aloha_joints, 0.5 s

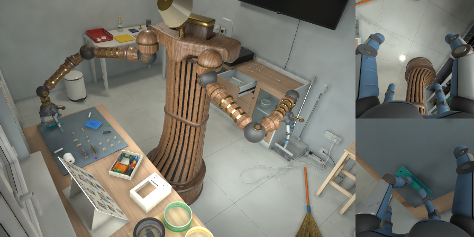R joints 69 89 -121 67 102 -61 1, 637 -713 37, 0 0 -100, 100 -10 0, 30, tips 0 -24 179, 127 0 171, 0 25 178, -126 0 172. L joints 62 76 87 115 -79 -99 53, -152 713 212, 0 0 -100, 66 75 0, 195, tips 0 110 179, 110 0 179, 0 -110 179, -110 0 179. Torso joints 346. Base. Camera 1322 836 1279, -66 -42 -62, -58 82 6
[1.078, 1.327, 1.512, 2.012, -1.377, -1.729, 0.924, 1.00, 0.000, 0.110, 0.179, 0.110, 0.000, 0.179, 0.000, -0.110, 0.179, -0.110, 0.000, 0.179, 1.205, 1.549, -2.109, 1.178, 1.773, -1.067, 0.023, 0.15, 0.000, -0.024, 0.179, 0.127, 0.000, 0.171, 0.000, 0.025, 0.178, -0.126, 0.000, 0.172, 0.346, 0.000, 0.000, 0.000]

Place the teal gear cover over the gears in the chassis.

[1.077, 1.326, 1.513, 2.012, -1.376, -1.729, 0.924, 1.00, 0.000, 0.110, 0.179, 0.110, 0.000, 0.179, 0.000, -0.110, 0.179, -0.110, 0.000, 0.179, 1.209, 1.574, -2.112, 1.196, 1.791, -1.072, 0.027, 0.08, 0.000, -0.018, 0.176, 0.116, 0.000, 0.177, 0.000, 0.018, 0.175, -0.118, 0.000, 0.176, 0.346, 0.000, 0.000, 0.000]
